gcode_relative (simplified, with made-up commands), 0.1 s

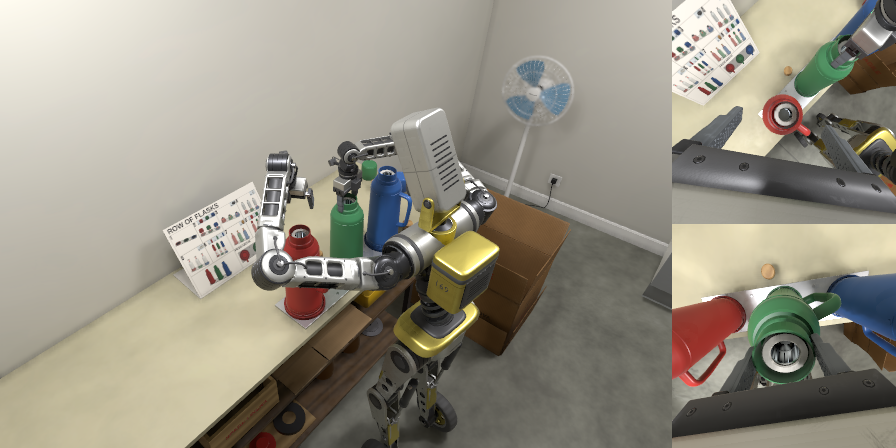R 437 -13 1131, 0 0 -100, 22 -98 0, 71. L 405 245 1279, 27 -32 -91, -77 -64 0, 110. Base. Camera -510 849 2106, 58 -50 -64, -65 -76 0

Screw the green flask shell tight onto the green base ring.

T1 G91 G1 X0.0 Y0.0 Z0.0 A0.0 B0.0 C-11.3 S61.9
